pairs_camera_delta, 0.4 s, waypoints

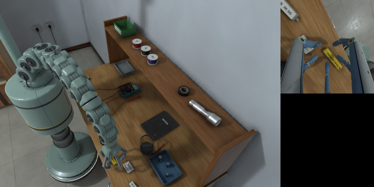R -148 382 1109, -1 69 72, -60 -58 55, 66, tips 0 -39 192, 37 -12 192, 23 32 191, -23 32 192, -37 -12 192. Camera 1861, 0 -69 -72

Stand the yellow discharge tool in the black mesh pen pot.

position x=+1 y=+7 z=+11 rotation rx=-0.1 ry=+0.1 rz=-0.1 grip=-4 thumb thumb_x=+0 thumb_y=+4 thumb_z=+0 index index_x=-3 index_y=+1 index_z=+0 middle middle_x=-1 middle_y=-2 middle_z=+0 ring ring_x=+2 ring_y=-3 ring_z=+0 little little_x=+3 little_y=+1 little_z=+0
